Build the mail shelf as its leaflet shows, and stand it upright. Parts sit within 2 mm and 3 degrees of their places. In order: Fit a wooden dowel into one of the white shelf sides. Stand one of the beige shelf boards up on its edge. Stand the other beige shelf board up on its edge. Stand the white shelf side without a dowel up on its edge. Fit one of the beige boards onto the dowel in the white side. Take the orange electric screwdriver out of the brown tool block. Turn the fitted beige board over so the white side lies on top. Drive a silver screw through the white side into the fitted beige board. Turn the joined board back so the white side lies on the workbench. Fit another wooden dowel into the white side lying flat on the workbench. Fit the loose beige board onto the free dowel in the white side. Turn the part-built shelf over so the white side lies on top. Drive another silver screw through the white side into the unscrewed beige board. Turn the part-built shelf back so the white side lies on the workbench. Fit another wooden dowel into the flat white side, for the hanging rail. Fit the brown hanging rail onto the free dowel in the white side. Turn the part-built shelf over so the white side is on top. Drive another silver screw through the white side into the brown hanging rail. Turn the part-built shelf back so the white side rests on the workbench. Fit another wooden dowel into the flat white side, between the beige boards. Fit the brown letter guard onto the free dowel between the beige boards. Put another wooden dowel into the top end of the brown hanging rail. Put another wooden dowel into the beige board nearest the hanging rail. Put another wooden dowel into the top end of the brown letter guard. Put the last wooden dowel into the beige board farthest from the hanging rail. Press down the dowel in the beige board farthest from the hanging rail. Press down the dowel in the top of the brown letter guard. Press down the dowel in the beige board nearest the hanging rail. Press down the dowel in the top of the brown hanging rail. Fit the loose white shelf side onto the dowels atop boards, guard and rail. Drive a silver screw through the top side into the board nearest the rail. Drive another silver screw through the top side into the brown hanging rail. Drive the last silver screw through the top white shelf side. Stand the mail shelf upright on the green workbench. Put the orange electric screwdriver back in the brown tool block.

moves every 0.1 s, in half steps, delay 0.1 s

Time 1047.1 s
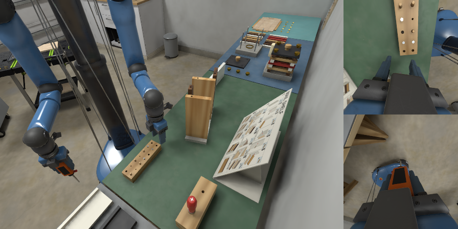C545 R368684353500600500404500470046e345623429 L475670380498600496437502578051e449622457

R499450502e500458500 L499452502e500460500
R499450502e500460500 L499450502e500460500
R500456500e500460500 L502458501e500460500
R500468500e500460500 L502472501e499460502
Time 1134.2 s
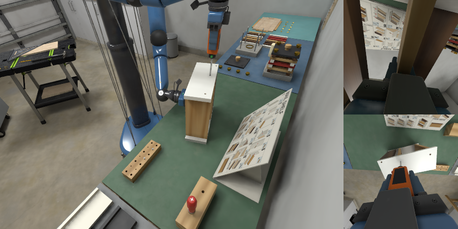C545 R539584427499600500466500406046e466537454 L536655428596499471529500596022e478603504

R498544499
hold
hold
hold
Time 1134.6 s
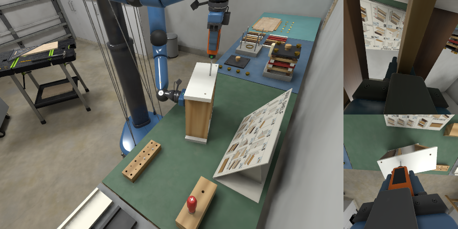C545 R539584427499600500467500406046e466537454 L536655428596499471529500596022e478603504

hold
R498542499
R498544499
hold
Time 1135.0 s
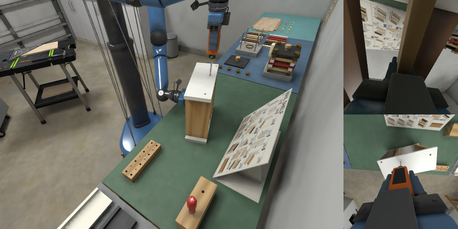C545 R539584427499600500467500406046e466538454 L536655428596499471529500596022e478603504

hold
hold
hold
R499518497
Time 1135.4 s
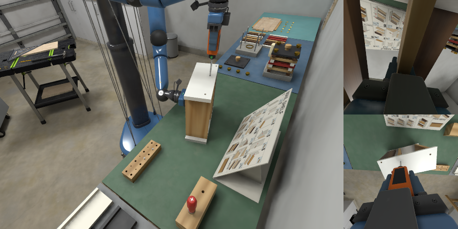C545 R539585427499600500466500406046e466538454 L536655428596499471529500596022e478603504

R499494497
R498468492
R490448482499504502500
R471452451492508502500
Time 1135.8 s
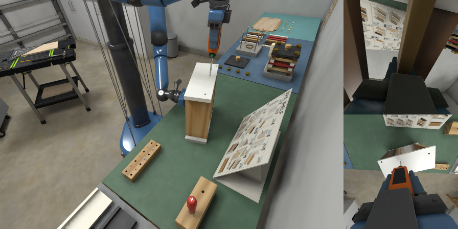C545 R539580426498600501464500407046e466537454 L536655428596499471529500596022e478603506

R455468418486512504500
R445486400486518504500
R442500397486520501500
R439518402487520499500
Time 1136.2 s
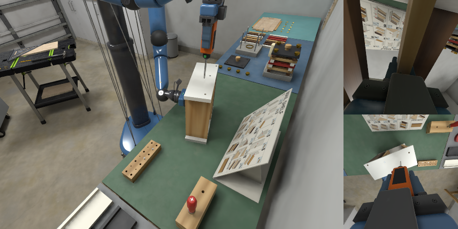C545 R529575408496600492454491412046e463538447 L536655428596499471529500596022e478603505

R437530410490518497500
R434546419493518496500
R430560429495516497500
R431572444498516499500
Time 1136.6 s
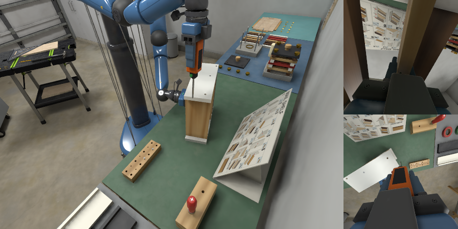C545 R514584388497599486442487420046e455550439 L536655428596499471529500596022e478603505

R430578457502514501500
R430582469504512500500
R431586478507512500500
R430588485509512501500
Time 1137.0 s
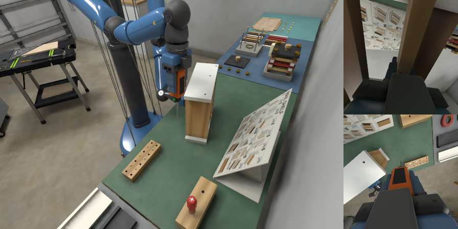C545 R498602379495599488434488426046e444564436 L536655428596499472528500596022e478603505

R428588488510512499500
R428588493510512499500
R427588494508512498500
R426584492506514497500
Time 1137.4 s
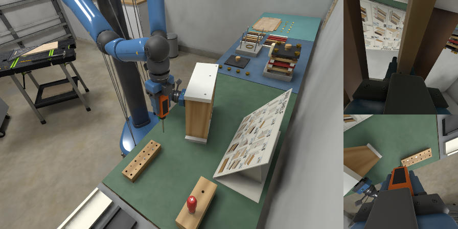C545 R482622377496600496427494432046e432576435 L536655428596499472528500596022e478603505

R428576488506514494500
R443558487503512495500
R459538487500508496500
R479516492
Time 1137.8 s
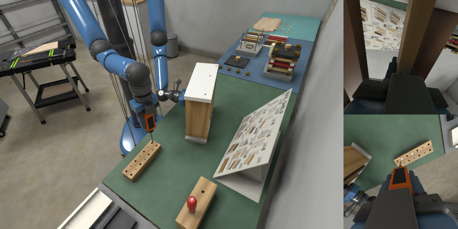C545 R468638374499600500420500439046e421585437 L536655428596499472528500596022e478603505

hold
R502498501
hold
hold
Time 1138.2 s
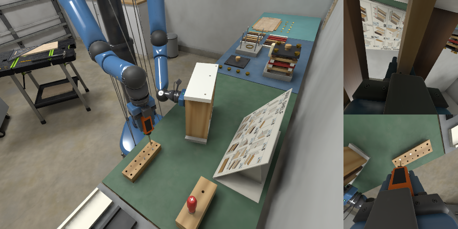C545 R466639373500600500420500440046e419587437 L536655428596499472528500596022e478603505

hold
hold
R503498502
hold
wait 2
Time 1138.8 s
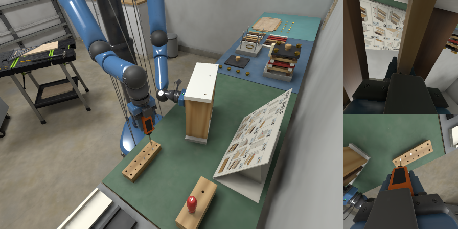C545 R467639373500600500420500440046e419586437 L536655428596499472528500596022e478603505

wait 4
R500512500
R500526500500502500500
R500526500
R500520500
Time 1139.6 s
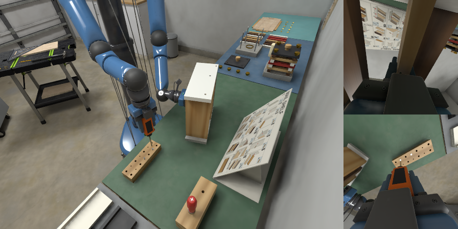C545 R467641373500600500420500440046e419586437 L536655428596499472528500596022e478603505

R500516500
R500514500
R500508500
R499508502
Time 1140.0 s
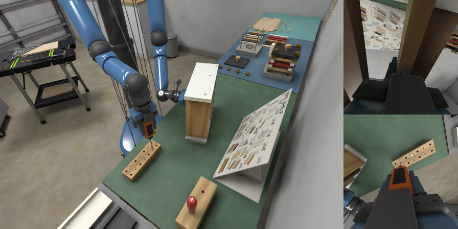C545 R467646373500600500420500441046e419586437 L536655428596499472528500596022e478603505

hold
hold
hold
R499480502
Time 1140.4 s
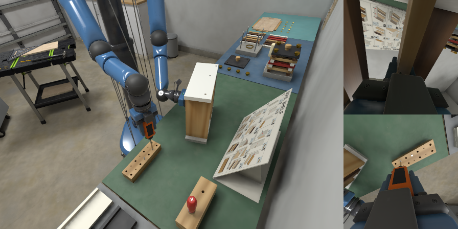C545 R467646373500600500420500440046e419586437 L536655428596499472528500596022e478603505

R500456500
R501438498
R506434501502498501500
R532428500507494504500
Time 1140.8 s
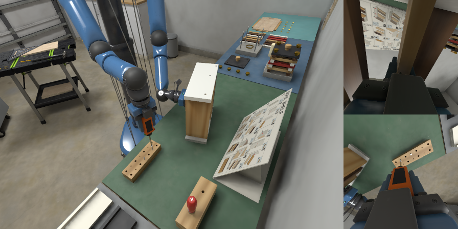C545 R467639373500600500420500440046e419586437 L536655428596499472528500596022e478603505

R562422501511490509500
R578414502508488510500
R580410505505486507500
R577406508502488504500
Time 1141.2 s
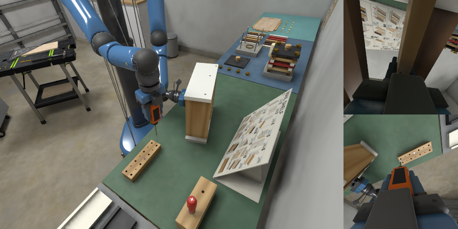C545 R478622373495600506424499435046e430573431 L536655428596499472528500596022e478603505

R572404507499488502500
R568402510496488500500
R569402517494488499500
R569404524494488499500
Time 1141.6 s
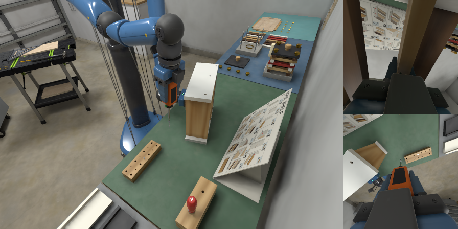C545 R495601375492600504431498428046e443555428 L536655428596499472528500596022e478603505

R571408530493486496500
R572412540493486496500
R572418551493484496500
R572430563492482493500
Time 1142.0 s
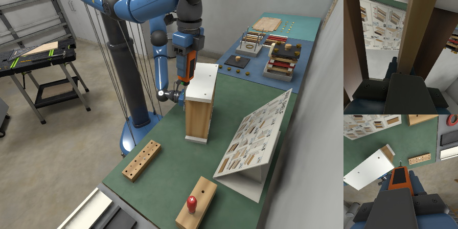C545 R511581382494600499438495421046e453539431 L536655428596499472528500596022e478603505

R572442575494482494500
R569456584496482495500
R566468594498482496500
R562482601501480498500
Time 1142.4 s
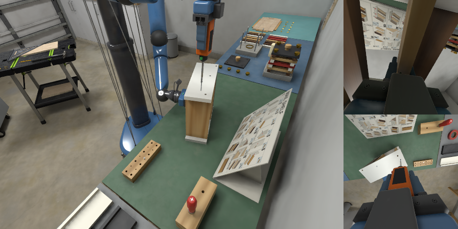C545 R527568398498600493450493414046e461531441 L536655428596499472528500596022e478603505

R557490605501480498500
R550500608504480498500
R545508610505480499500
R539512611505482499500
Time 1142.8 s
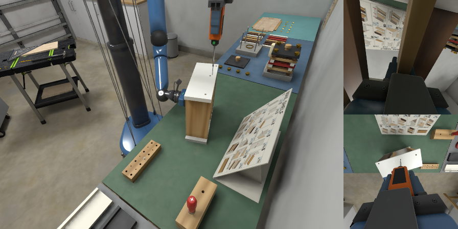C545 R540566422501600494463495407046e467529453 L536655428596499472528500596022e478603505

R535512606506484497500
R526512587505486499500
R518508561505490499500
R508502530
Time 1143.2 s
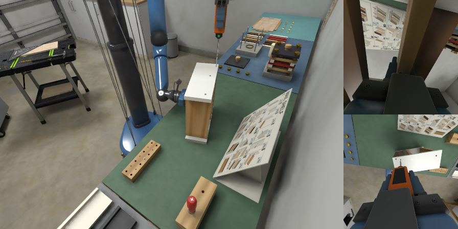C545 R547569444502600498476499403046e471530464 L536655428596499472528500596022e478603505

hold
R498498499
hold
hold
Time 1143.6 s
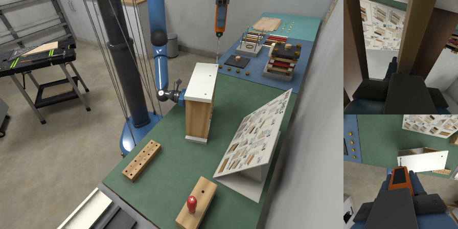C545 R548570448503600500477501403046e471530465 L536655428596499472528500596022e478603505

hold
hold
hold
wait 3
R498500499
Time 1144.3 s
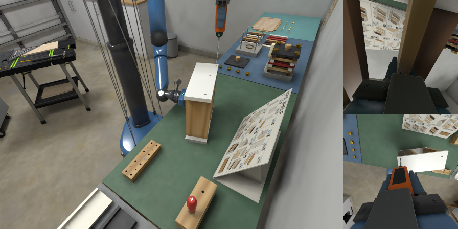C545 R548570448503600500477501403046e471530465 L536655428596499472528500596022e478603505

R497504501
R497508501
R497508501
R498508499
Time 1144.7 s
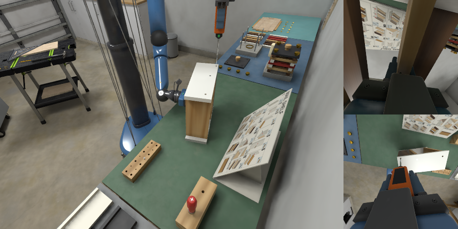C545 R548572448503600500477501403046e471532465 L536655428596499472528500596022e478603505

R500510500
R500510500
R500508500
R500506500
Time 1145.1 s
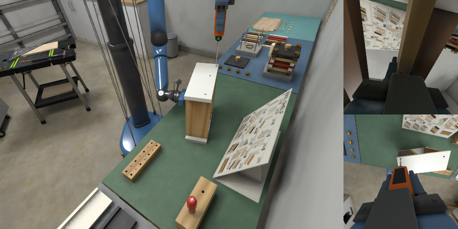C545 R548574448503600500477501403046e471533466 L536655428596499472528500596022e478603505

R500508500
R500508500
R497508501
R497508501
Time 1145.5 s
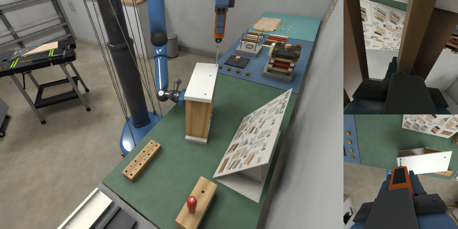C545 R548576448503600500477501403046e470534466 L536655428596499472528500596022e478603505

R500510500
R500508500
R500508500
R500510500
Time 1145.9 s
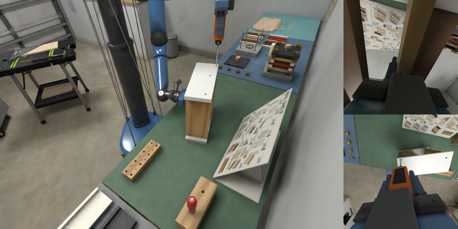C545 R548579448503600500477501403046e470536466 L536655428596499472528500596022e478603505

R500498500500500500500 L500500500500500500500
hold
R498498499
hold
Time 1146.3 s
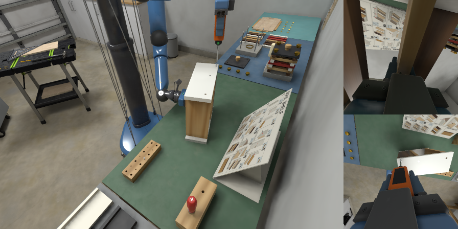C545 R548579448503600500477501403046e470536466 L536655428596499472528500596022e478603505

hold
hold
hold
hold
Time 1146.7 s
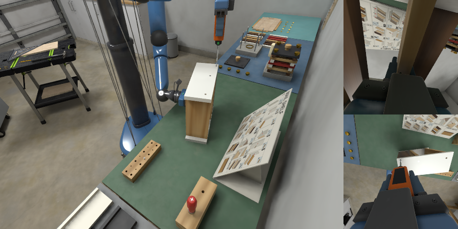C545 R548579448504600500477501403046e470537466 L536655428596498472528500596022e478603505

R499500502499500502500
R499504502
R499510502
R498516499
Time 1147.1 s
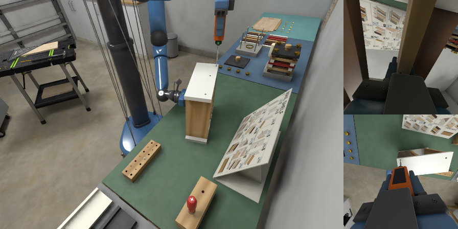C545 R548579448503600499477500403046e470536466 L536655428596498472528500596022e478603504

R498522499
R498528499501500503500
R497534501
R497538501
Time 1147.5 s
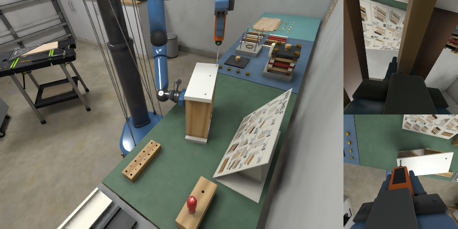C545 R549579448504600499478500402046e470536466 L536655428596498472528500596022e478602504

R498540499
R498542499
hold
R501542498
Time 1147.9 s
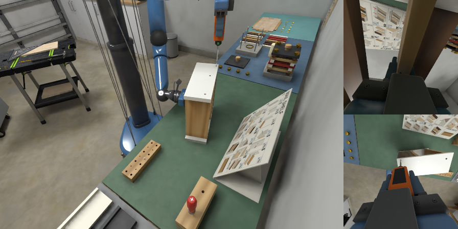C545 R548580448504600499478500402046e470535466 L536655428596498471529500596022e478602504

R501544498
hold
hold
R501544498
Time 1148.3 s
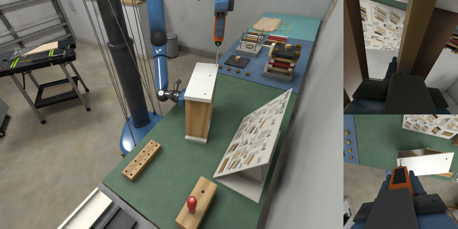C545 R548580448504600499478500402046e470535466 L536655428596498471529500596022e478603504

hold
R501544498
hold
R499544497
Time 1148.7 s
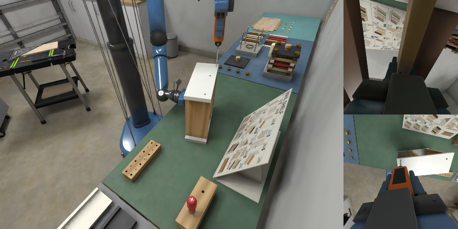C545 R548580448503600499478500402046e470535466 L536655428596498471529500596022e478603504

hold
R501544498
hold
hold
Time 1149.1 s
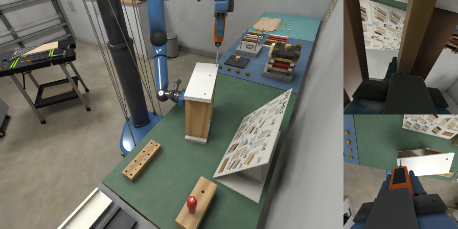C545 R548581448503600500478500402046e470535466 L536655428596498471529500596022e478603504

R501544498
hold
hold
R501544498
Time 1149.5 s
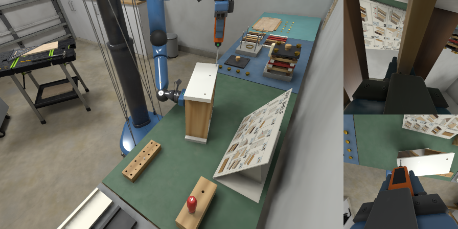C545 R548581448503600499478500402046e470535466 L536655428596498471529500596022e478603504

R501544498
hold
R501544498
R501544498
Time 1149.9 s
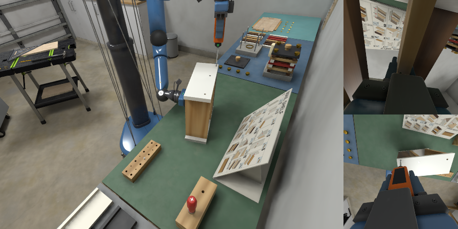C545 R548581448503600499479500402046e470535466 L536655428596498471529500596022e478603504

R499546497
hold
hold
R501544498
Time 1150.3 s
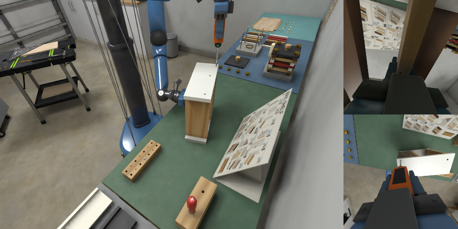C545 R548582448504600500479500402046e470536466 L536655428596498471529500596022e478603504

R501544498
R501546498
hold
L501500498
